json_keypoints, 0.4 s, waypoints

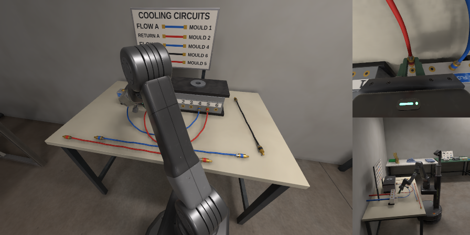R 534 433 57, 49 7 -87, -14 99 0, 18. Base. Camera -88 29 571, 73 24 -64, 32 -95 0
{"arm": {"points": [474.8, 424.0, 161.3, 536.3, 414.0, 57.0, 530.9, 451.2, 57.0]}, "base": [0.0, 0.0, 0.000]}

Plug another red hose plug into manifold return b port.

{"arm": {"points": [480.5, 424.6, 162.4, 540.5, 422.8, 58.0, 537.6, 442.9, 58.0]}, "base": [-0.2, 0.0, 0.000]}
